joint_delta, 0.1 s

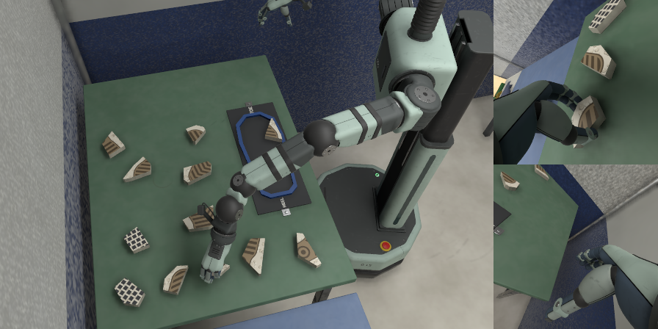R joints 156 44 44 127 58 -2 -15, 459 -218 212, -1 0 -100, 100 0 -1, 81, tips 13 -10 103, 18 89 104, 3 90 105, -11 90 102. L joints 101 28 -3 38 30 -28 19, 590 599 23, -1 1 -100, -33 -95 0, 42, tips 13 -9 105, 20 -67 105, 5 -61 106, -8 -34 55. Torso joints 710. Base. Camera 470 1067 1178, 4 -58 -81, -100 -7 0

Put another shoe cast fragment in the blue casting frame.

L500500500500500500500482t501483498i499508499m500506498r500500497 B500500500
